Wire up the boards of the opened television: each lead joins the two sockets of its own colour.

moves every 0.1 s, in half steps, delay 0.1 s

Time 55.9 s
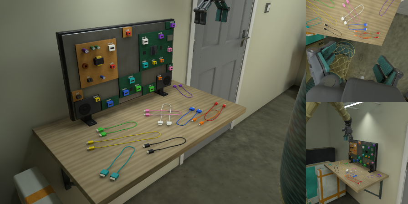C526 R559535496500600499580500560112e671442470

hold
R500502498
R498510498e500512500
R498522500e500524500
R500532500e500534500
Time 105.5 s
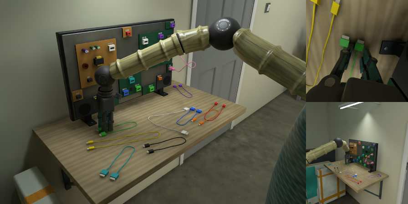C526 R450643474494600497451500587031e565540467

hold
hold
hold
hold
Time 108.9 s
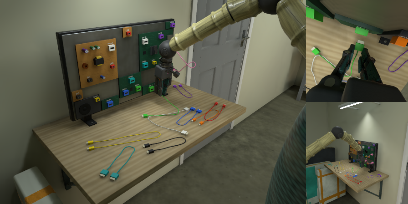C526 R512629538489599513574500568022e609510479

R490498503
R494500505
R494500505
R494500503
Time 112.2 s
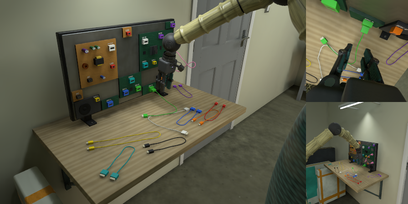C526 R518618529488599512567499574046e616502475

R576496410498466496500e580460485
R570502406499464494500e571468488
R541514399497462494500e543482492
R505526394496460496500
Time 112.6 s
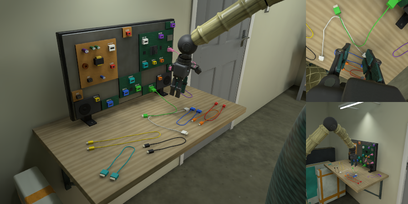C526 R534617509489599509547498588047e632492471

R462534402496460496500
R430536424498460496500
R407536458498462496500e427548530
R398530493496464498500e430566542
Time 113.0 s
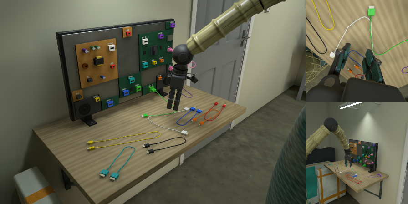C526 R524624490490599504518498598047e627493470

R405520534496468500500e444574545
R418512561498472502500e456574546
R439516561500478502500e464566539
R456530546500486502500
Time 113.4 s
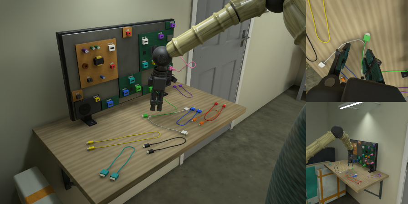C526 R504628499490600499495500600047e614508479

R476538524
R491534509
R500520502
R500506500
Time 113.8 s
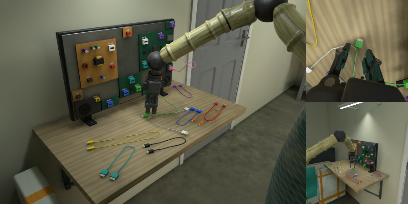C526 R500636503490599499490500600047e608517483

hold
R500498500500498500500
hold
hold
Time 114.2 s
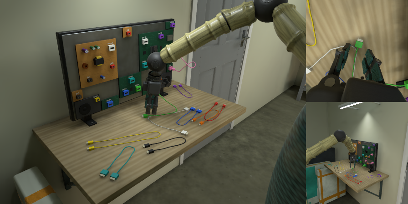C526 R500636503490599499490500599047e608517484

R500512500500502500485
R500524500
R498528500
R498526500
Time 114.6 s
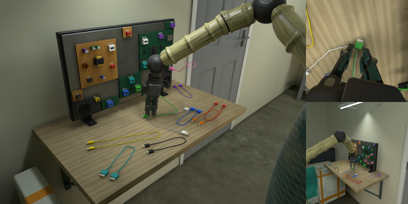C526 R500639503490599499490500600032e607518484

R500522498
R500516498502500500500
R500508500
hold
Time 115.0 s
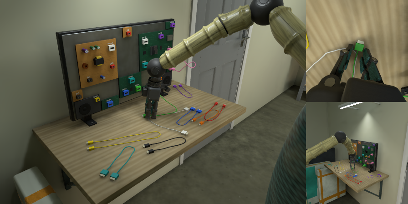C526 R500643503490599499490500600032e605520484

R500506500500500500468
hold
hold
hold
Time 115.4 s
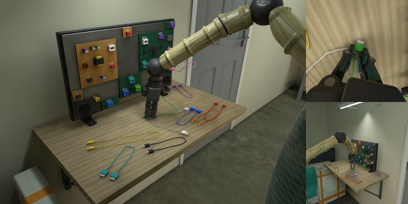C526 R500643503490599499490500600022e605520484

hold
hold
R500478502500504500500
R502450504500512500500e515472489
R505428512500540498500e510454473
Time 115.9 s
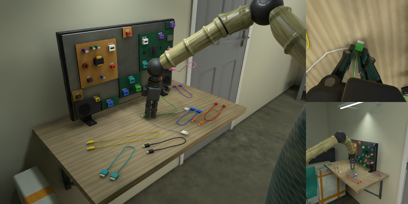C526 R500642503490599499491500600022e606519484

R508426523500572498500e496442455
R505434535500586498500
R502446544500586500500
R492460551500574502500
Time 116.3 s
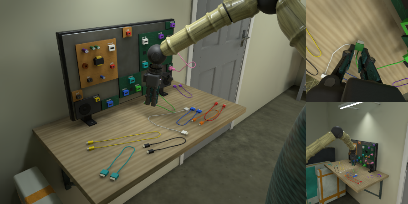C526 R501626508491600504537500593022e606508475

R481470557502558502500
R474486546502532500500e468514495
R473496532
R484502517500502500500
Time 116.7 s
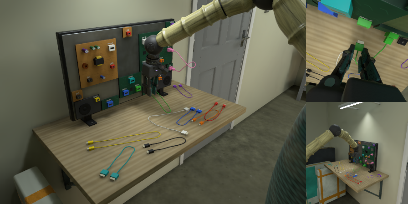C526 R498620520493600507573500568022e599506470

R495500506
hold
hold
hold
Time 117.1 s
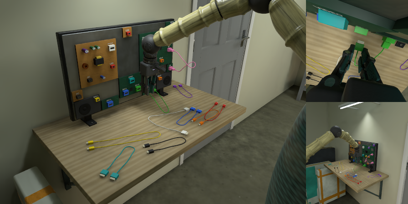C526 R496620522493600507574500568022e597508471

hold
R490498499502500500500
R484496499
R484498501
R488498501
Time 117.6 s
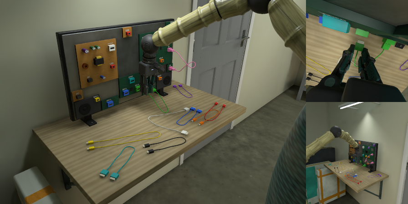C526 R494620522493599508574500568022e596509471

R492498503
R495498506
R495500506
R495500506
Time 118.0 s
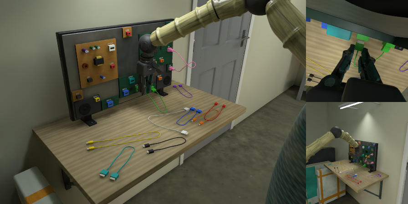C526 R492619523493599508574500568022e594510471

R494500505
R491500507
R487500511
R484500517
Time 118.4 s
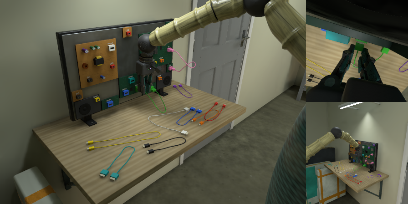C526 R491619524494600508574499568022e593511471

R484500517
R484500517
hold
hold
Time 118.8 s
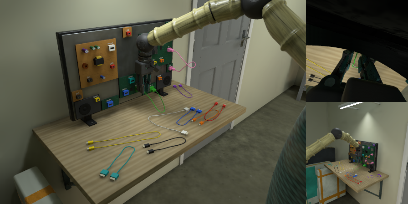C526 R490619525495600507574499568022e591513472

R493500509
R498500504
R502500500
R502500496
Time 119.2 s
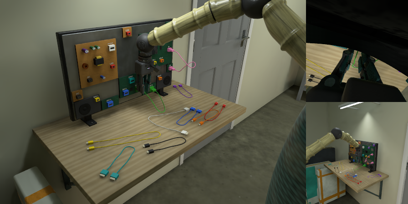C526 R490619525494600507574500568022e592512471

R502500496
hold
hold
R500498498
R500500500500500500511
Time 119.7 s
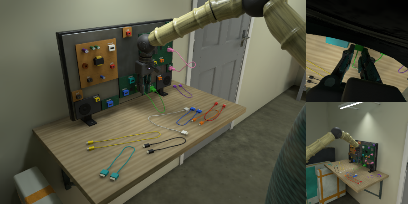C526 R490620525493599508574500568022e593511471

hold
hold
hold
hold
R500498500
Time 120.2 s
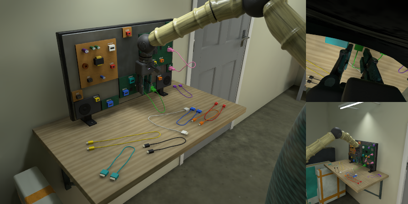C526 R490620525493599508574500568033e593511471

hold
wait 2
R509480489
R524460476500502500500e529464488
R545450464498516500500e542446478
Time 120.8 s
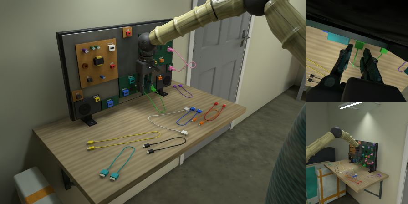C526 R491617523493599508574500567033e593510470

R564460459496532500514e545436466
R585488471496552500500e543438464
R602516485494568499500
R609532495494578499500
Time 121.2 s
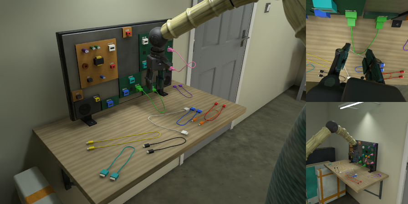C526 R507611516495600508591501542047e603497464

R608538501494582499500
R606540501496582498500
R604542501498582498500e497476466
R600542503498574498500e496482474
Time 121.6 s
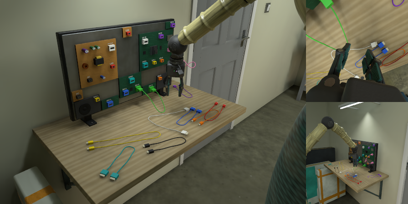C526 R531620516500600507598501481047e607488456

R592544504498564498500e492490481
R570546502500546498500e487498491
R548546500500530498500e486508501
R526542500500514498500e483514507
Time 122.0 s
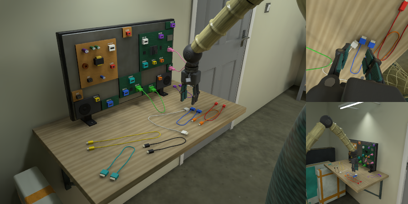C526 R549630516503600505581501442047e606486452

R510536501500504498500e485516511
R502520500
hold
hold
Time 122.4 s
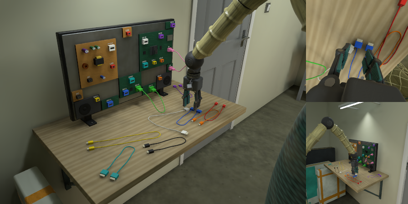C526 R551636517504600505579500438047e604488454

hold
R498500500
hold
R496500498
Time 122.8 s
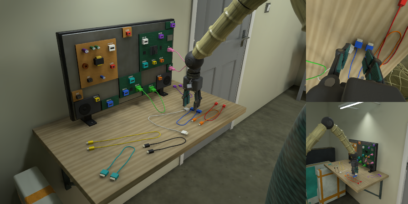C526 R551636517504600505579500439047e603488454

hold
hold
hold
R489506485498500504466
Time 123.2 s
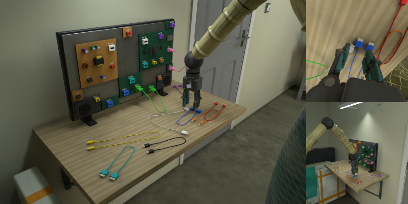C526 R551636516504600505579500439047e603489454

R478514472494500505500
R475520468492500505500
R475522470494500503500
R486520481
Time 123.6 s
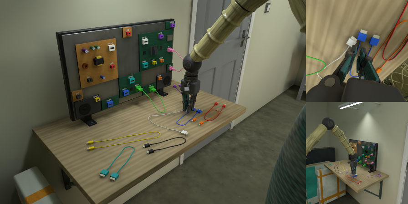C526 R547640511501600501579500439013e603490455

R495518494500500502500
R500514500
R500518498
hold
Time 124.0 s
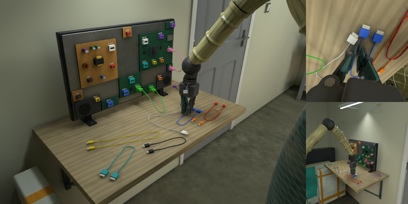C526 R545642509500600501579501439013e601491456

R500518498496498500540
R500518500496498500540
R500516502496500500540
R498512502496500500524
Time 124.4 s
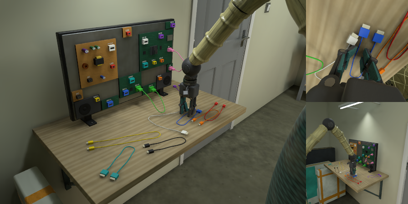C526 R545643509500600502579501439046e601491455

hold
hold
R502500502500500500478
R511498513502500498500
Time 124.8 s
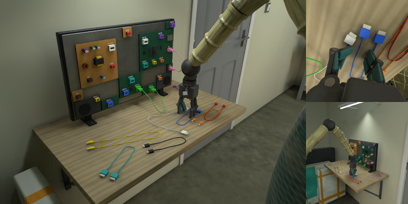C526 R545644509500600500579500439055e601492457

R522496526504500496500
R525496534506500495500e500500500
R523496532506500495500
R513496517504500496500
